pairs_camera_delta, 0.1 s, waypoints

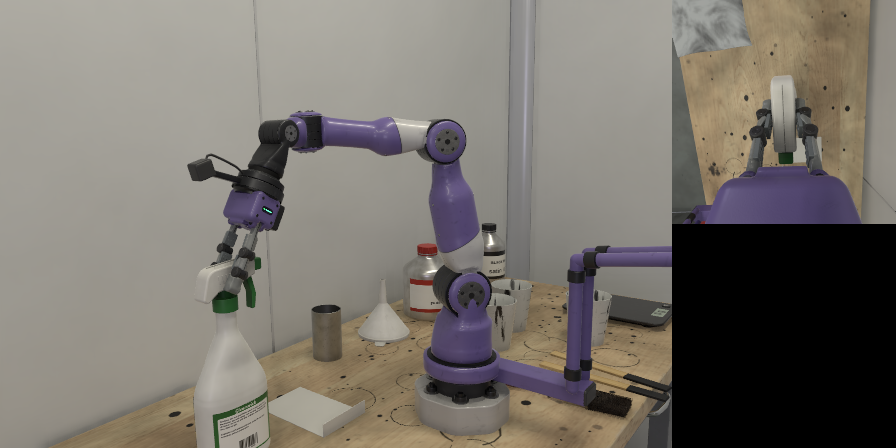R -142 71 755, -31 93 -21, -74 -9 67, 24. Camera 1372, -3 -98 -17

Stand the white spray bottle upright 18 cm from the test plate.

position x=-27 y=+14 z=+35 rotation rx=-0.1 ry=+0.0 rz=+0.4 grip=-24
